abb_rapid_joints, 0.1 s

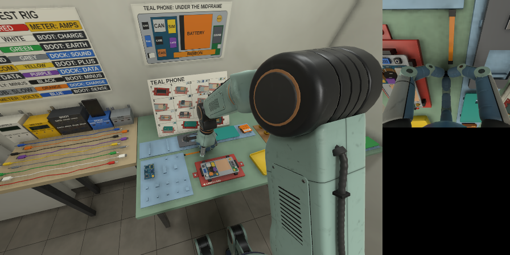R joints -4 18 108 -1 43 34, 439 29 814, -1 0 -100, 86 -51 -1, 10, tips 0 -13 133, 10 6 133, -12 7 134. Torso joints 145. Base. Head -14 46. Camera 63 190 1396, 68 -17 -72, -25 -97 0
MoveAbsJ [-3.5,18.3,108.0,-0.7,42.9,34.4], vmax, fine, tool0;
g_MoveTo 10.0;
Set_thumb [0.0,-12.7,132.8];
Set_index [10.3,5.9,133.1];
Set_middle [-12.4,7.4,133.5];
Set_torso [144.5];
Set_base [0.0,0.0,0.0];
Set_head [-14.2,45.7];

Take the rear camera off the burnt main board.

MoveAbsJ [-3.5,19.3,108.5,-0.8,41.1,34.5], vmax, fine, tool0;
g_MoveTo 0.0;
Set_thumb [0.0,-0.9,124.7];
Set_index [-5.6,-3.3,119.1];
Set_middle [4.5,-2.7,119.2];
Set_head [-14.3,45.7];
